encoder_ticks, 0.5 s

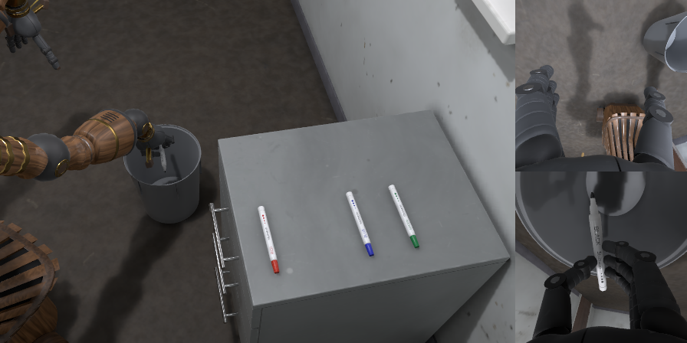R joints 30 -8 31 -4 -37 -127, 647 -119 300, 40 10 -91, -63 75 -20, 7, tips 0 -15 144, 23 10 146, 0 10 146, -23 11 146. L joints 24 0 85 0 -110 90, 579 237 537, 0 0 -100, 0 -100 0, 126, tips 0 76 145, 23 -74 147, 0 -74 147, -23 -74 147. Torso joints 485. Camera -30 -865 1557, 50 29 -82, 54 -84 4
2385,1955,2402,1998,1624,608,7,0,-15,144,23,10,146,0,10,146,-23,11,146,2326,2049,3019,2048,798,3072,126,0,76,145,23,-74,147,0,-74,147,-23,-74,147,485

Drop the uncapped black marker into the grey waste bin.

2372,1956,2436,2000,1604,605,16,0,-20,144,23,15,146,0,15,146,-23,15,146,2327,2047,3019,2047,798,3071,126,0,76,145,23,-74,147,0,-74,147,-23,-74,147,485
